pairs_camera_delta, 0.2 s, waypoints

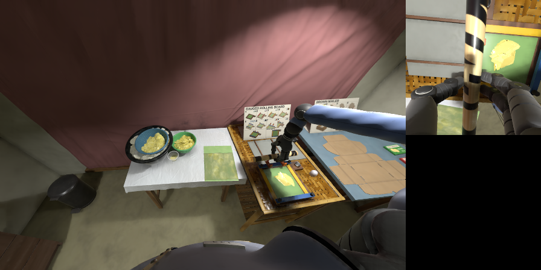R 502 143 929, 1 70 71, 17 70 -69, 31, tips 0 -30 176, 15 24 178, -15 23 178. Base. Camera 935, -1 -70 -72

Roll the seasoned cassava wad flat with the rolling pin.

position x=-1 y=+17 z=-10 rotation rx=+0.3 ry=+0.1 rz=+0.0 grip=-15 thumb thumb_x=+0 thumb_y=+16 thumb_z=-5 index index_x=+0 index_y=-12 index_z=-4 middle middle_x=+0 middle_y=-12 middle_z=-4 | base forward=+0 left=+0 turn_left=+0.0
